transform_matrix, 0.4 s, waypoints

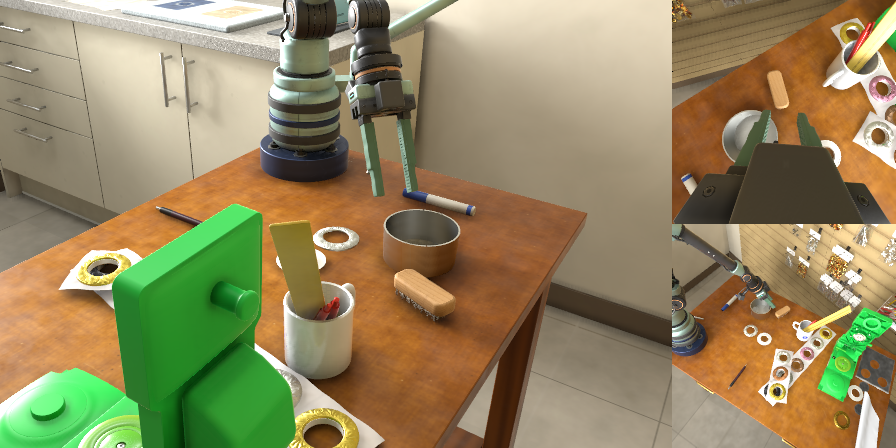R 422 52 147, 52 6 -85, 9 -100 -2, 37. Camera 1170 -200 520, -85 20 -48, 21 98 2
matrix: 0.851 0.094 0.517 0.422 0.071 -0.995 0.064 0.052 0.521 -0.018 -0.853 0.147; gripper: 0.037

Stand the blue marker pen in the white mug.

matrix: 0.864 0.465 0.194 0.322 0.455 -0.885 0.097 0.166 0.217 0.004 -0.976 0.111
